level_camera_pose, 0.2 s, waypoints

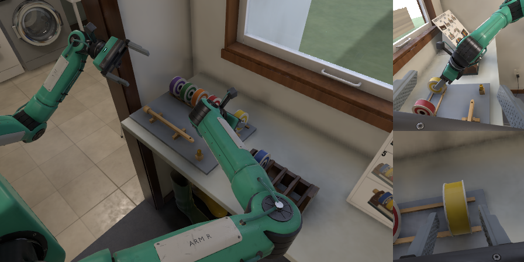R 114 669 703, 53 65 55, 72 0 -69, 55. L -207 466 742, 87 18 -47, -50 40 -77, 110. Camera 741, -2 71 70, 100 3 0
R529667426553565555572500431055 L448617435587518453450540423110

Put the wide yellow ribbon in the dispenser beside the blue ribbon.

R529668426553565555572500431055
